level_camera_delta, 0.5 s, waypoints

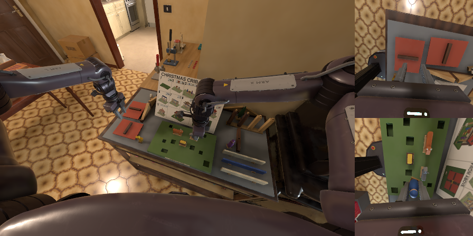R 96 532 297, 0 100 -1, 17 1 99, 23. L -322 531 437, 0 100 0, 24 0 97, 36. Base. Head 4 52. Camera 674, 0 79 61, 100 0 0

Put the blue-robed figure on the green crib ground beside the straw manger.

R395538516500464501477 L500500500 B500500500
